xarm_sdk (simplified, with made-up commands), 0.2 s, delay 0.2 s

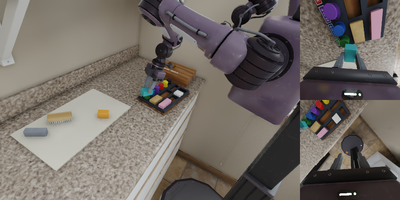R 268 -80 291, 0 0 -100, -39 -92 0, 48. L 497 135 100, 6 29 -96, -98 18 0, 35. Base. Camera -37 670 577, 56 -59 -59, -65 -75 13
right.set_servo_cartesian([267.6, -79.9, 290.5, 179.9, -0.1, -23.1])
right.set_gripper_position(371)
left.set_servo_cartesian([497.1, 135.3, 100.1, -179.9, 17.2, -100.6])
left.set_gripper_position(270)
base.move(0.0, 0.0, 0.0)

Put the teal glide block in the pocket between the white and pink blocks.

right.set_servo_cartesian([267.5, -80.3, 290.6, 179.9, -0.2, -23.1])
left.set_servo_cartesian([456.3, 47.2, 101.9, -179.7, 17.0, -86.7])
left.set_gripper_position(7)
